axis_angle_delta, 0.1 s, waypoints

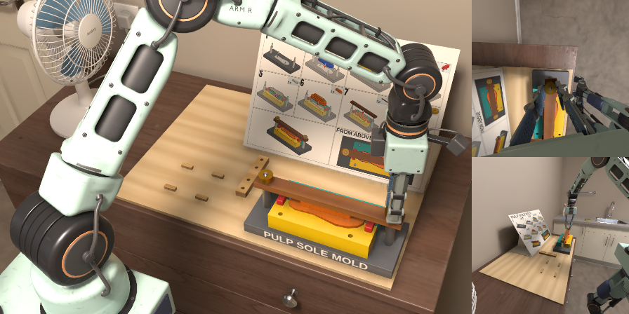R 406 -386 137, 1 0 -100, -96 -27 0, 27. Base. Camera -317 -475 896, 65 36 -67, 42 -90 -8

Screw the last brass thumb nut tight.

position: -0.1 0.2 0.1; rotation: 0.04 0.05 -1.00 11.8; gripper: 1.9
base: 0.1 0.1 0.0
